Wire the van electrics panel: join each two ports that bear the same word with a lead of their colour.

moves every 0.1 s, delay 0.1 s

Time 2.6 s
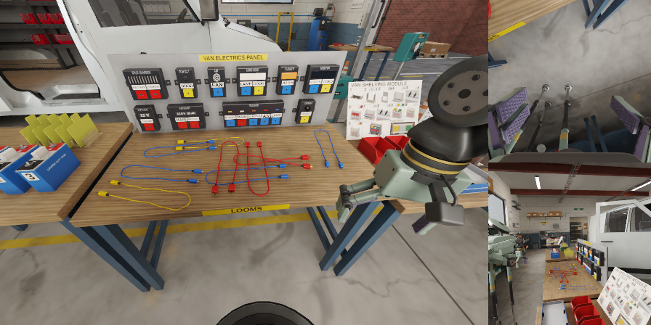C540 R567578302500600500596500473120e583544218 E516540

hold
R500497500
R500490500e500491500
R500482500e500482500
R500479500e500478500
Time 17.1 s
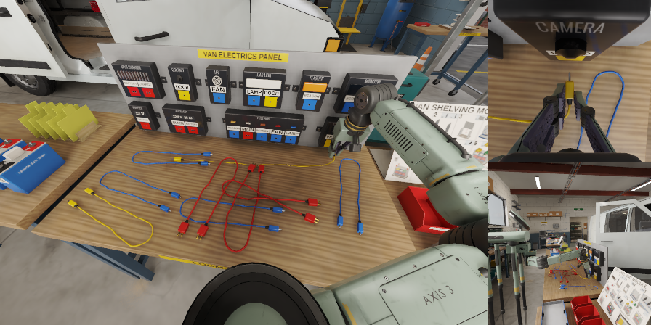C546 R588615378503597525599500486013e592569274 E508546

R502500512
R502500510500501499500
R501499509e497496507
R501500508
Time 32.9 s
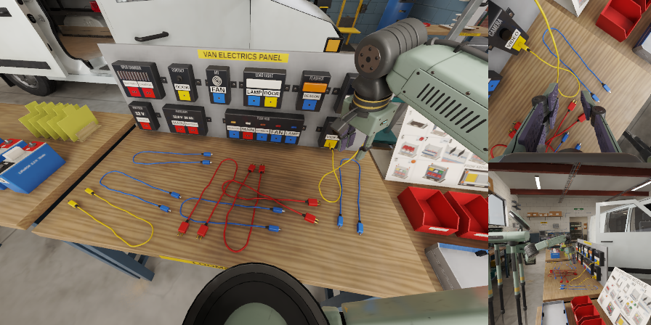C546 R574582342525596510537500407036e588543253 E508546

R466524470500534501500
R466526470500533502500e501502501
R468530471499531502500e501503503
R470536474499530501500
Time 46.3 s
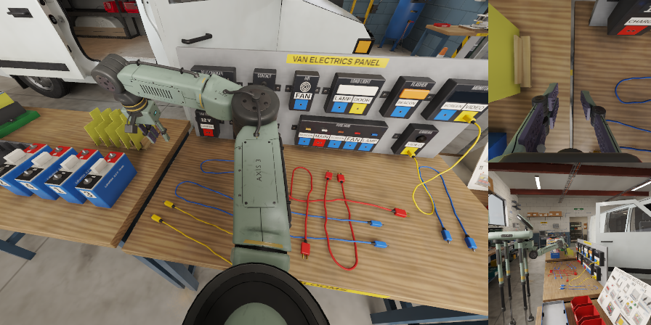C546 R426602384504597526599500486036e508552337 E508546

hold
R502500499
R510500493500496500500
R520500486500492500500
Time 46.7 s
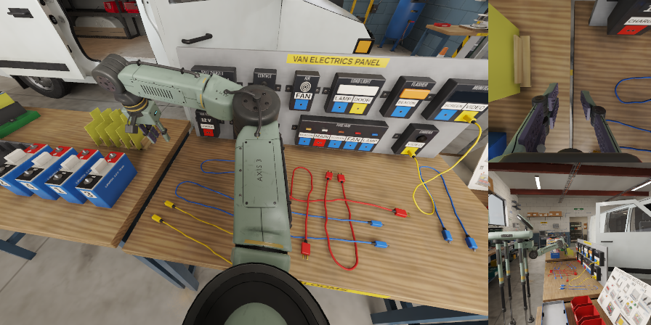C546 R426602384503597526599500486036e508552337 E508546

R531500478500487500500
R537500474500482500500e552499490
R542500471499478500500e557501485
R545500469499474499500e559505481
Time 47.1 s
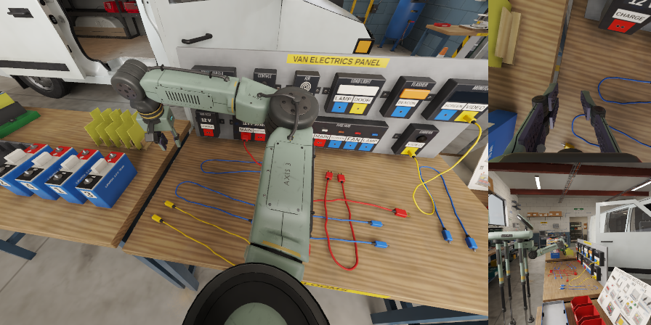C546 R441602374497596527600500509036e526552335 E508546

R546500469499471499500
R543500471499471500500
R542501471499470500500
R543501471499468499500e549521470
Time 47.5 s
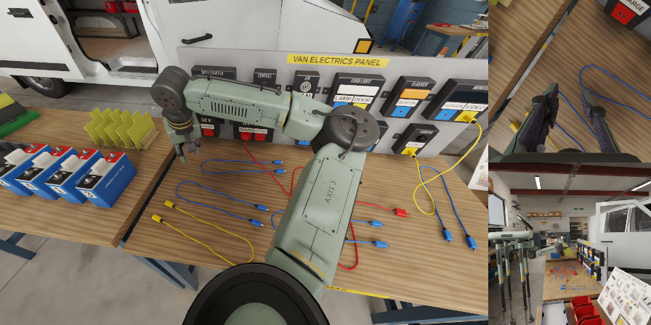C546 R458602362488596524589500545036e551557325 E508546

R542500472499467499500e544524469
R540500473499467500500e539526468
R540501473499466499500
R541501473499465499500
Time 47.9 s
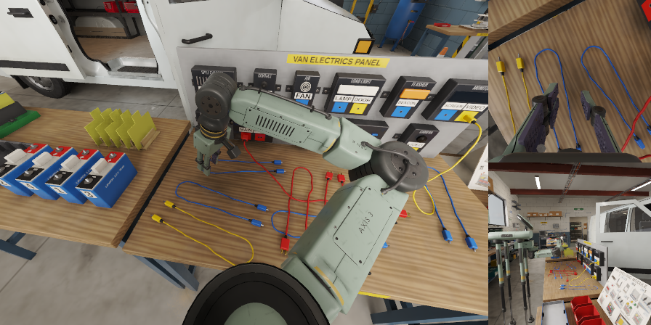C546 R478602348477596514553500585036e571568312 E508546

R540500473499465499500
R540500473499465500500e522523469
R540501473499465500500e522506463
R540500473500465499500
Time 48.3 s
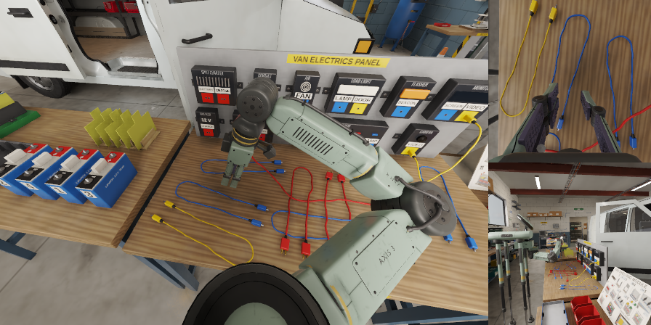C546 R495602337473596502504500600036e583580298 E508546

R541500472500465499500
R541501472499466499500e518472451
R541500472499467499500e519445438
R541498471499468499500e511461446
